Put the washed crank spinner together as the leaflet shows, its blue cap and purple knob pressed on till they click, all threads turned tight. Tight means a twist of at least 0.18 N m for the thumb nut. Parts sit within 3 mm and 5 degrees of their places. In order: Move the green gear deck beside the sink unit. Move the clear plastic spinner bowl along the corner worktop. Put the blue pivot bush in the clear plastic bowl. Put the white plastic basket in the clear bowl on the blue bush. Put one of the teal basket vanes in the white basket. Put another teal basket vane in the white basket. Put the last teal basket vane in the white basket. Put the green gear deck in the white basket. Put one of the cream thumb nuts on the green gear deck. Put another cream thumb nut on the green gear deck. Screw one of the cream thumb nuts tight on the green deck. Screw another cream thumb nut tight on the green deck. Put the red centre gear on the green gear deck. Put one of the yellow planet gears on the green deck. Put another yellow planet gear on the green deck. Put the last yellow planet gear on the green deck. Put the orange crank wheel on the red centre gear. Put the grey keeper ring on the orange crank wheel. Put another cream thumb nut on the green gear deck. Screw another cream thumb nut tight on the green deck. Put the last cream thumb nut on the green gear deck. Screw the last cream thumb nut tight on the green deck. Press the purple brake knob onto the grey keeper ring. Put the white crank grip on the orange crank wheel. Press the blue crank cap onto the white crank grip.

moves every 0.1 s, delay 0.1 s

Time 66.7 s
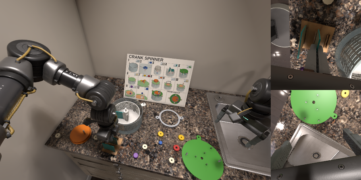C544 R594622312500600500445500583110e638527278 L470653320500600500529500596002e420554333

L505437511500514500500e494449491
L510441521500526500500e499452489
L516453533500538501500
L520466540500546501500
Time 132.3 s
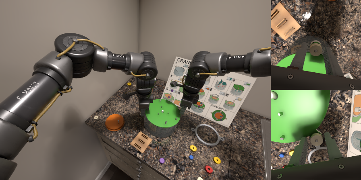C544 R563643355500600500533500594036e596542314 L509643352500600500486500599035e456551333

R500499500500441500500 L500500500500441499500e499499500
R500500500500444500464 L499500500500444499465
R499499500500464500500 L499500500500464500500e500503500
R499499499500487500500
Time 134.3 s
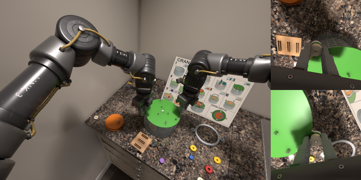C544 R563643355500600500586500551024e600551313 L509643352500600500574500567023e461540331

R499501500500547500500e500500500 L500500500500556500500e498502501
R499501500500548500500e500499500 L500500500500556500500e497502501
R499501499500548500500 L500500500500556499500e499499500
R499501499500548500500e500500500 L500500500500556499500e500499500
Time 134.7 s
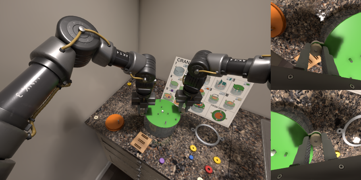C544 R563643355500600500599500484024e600550313 L509643352500600500600500490023e461540331

R499501500500548500500 L500500500500557500500e499499500
R499501500500548500500e499499500 L500500500500557500500e499502501
R499501500500548500500 L500500500500556500500e498502501
R498501500500549500500e500500500 L500500500500557500500e500500500
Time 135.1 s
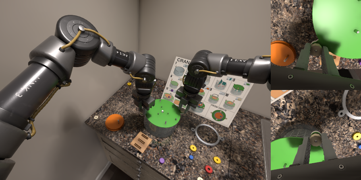C544 R563643355501600500565500424024e600551313 L509644352500600500561500421023e460540331

R498501500500549501500e500499500 L500500500500557500500e502498499
R499501501500549501500 L501500499500557500500e500500500
R499501501500549500500e500500500 L500500499500557500500e500500500
R500501501501549500500 L500500500500558500500e499499500
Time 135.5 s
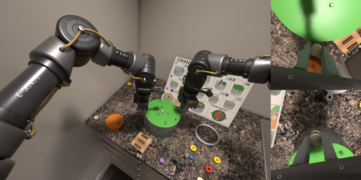C544 R563643355500600500501500400024e600551313 L509644352500600500485500401024e461540331

R500501501501549500500e499498500 L500500500499558500500
R500501501500546500500 L500500499499554500500
R500501501500530500500 L500500499500535500500
R500500501500513500500 L500500500500514500500
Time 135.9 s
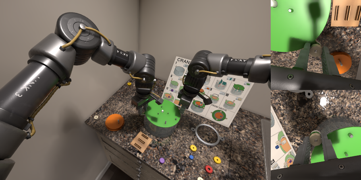C544 R562643355500600500438500421024e600551313 L509643352500600500418500443025e462537330

hold
L499500500
hold
hold
L499500500500500500513
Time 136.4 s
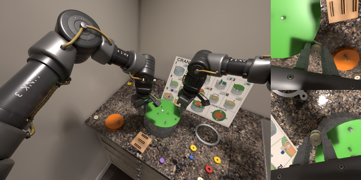C544 R562643355500600500430500428024e600551313 L509643352500600500412500453023e462537329

hold
hold
L500500500
L501500500500497500500
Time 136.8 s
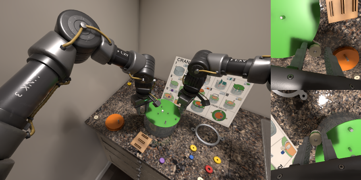C544 R562643355500600500430500428024e600551313 L509643352500600500412500453036e462537330

L501500500500477500500
L500500500500454500500
L499500501500443500500
L499501500500441500500
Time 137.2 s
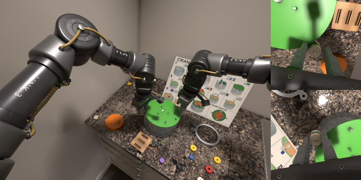C544 R562643355500600500430500428024e600551313 L509643352500600500440500420036e461539330

L500501500500442500500
L500500500500441500500
L500500500500442500500
L500500500500441500500
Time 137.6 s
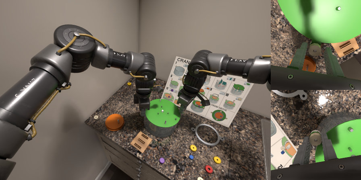C544 R562643355500600500430500428024e600551313 L509643352500600500522500402036e457545332

L500500500500442500500
L500500500500445500464e501505500
L501500500500465500500
L501500500500487500500
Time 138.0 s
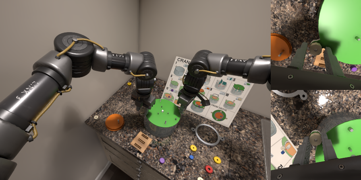C544 R563643355500600500430500428024e600551313 L509643352500600500585500447036e456550333

hold
hold
hold
L500500500500504500500
